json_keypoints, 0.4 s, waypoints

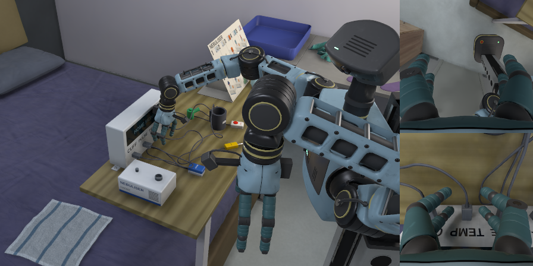R 580 -384 50, 11 -4 -99, 36 93 0, 44, tips 19 -30 131, 19 30 131, -19 30 131, -19 -30 131. L 322 349 437, 0 0 -100, 0 -100 0, 112, tips 19 66 131, 19 -66 131, -19 -66 131, -19 66 131. Base. Camera 404 812 932, 2 -81 -58, -100 -6 4
{"right": {"points": [566.9, -378.3, 169.2, 568.1, -413.6, 50.1, 591.2, -353.8, 49.9], "thumb": [18.8, -30.4, 130.7], "index": [18.6, 29.9, 131.0], "middle": [-18.6, 30.0, 130.6], "ring": [-18.6, -30.1, 130.8]}, "left": {"points": [322.1, 349.1, 556.6, 321.8, 283.1, 436.7, 321.9, 414.8, 436.6], "thumb": [18.6, 66.1, 131.1], "index": [18.6, -66.1, 131.0], "middle": [-18.6, -66.1, 131.0], "ring": [-18.6, 66.1, 131.0]}, "base": [0.0, 0.0, 0.000]}

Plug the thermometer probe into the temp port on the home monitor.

{"right": {"points": [553.6, -371.7, 246.9, 555.8, -419.2, 128.6, 587.5, -339.2, 128.4], "thumb": [18.8, -41.3, 130.7], "index": [18.6, 41.2, 131.0], "middle": [-18.6, 41.2, 130.6], "ring": [-18.6, -41.4, 130.8]}, "left": {"points": [322.0, 349.1, 556.6, 321.9, 283.1, 436.7, 321.9, 414.8, 436.5]}, "base": [0.2, -0.1, 0.000]}
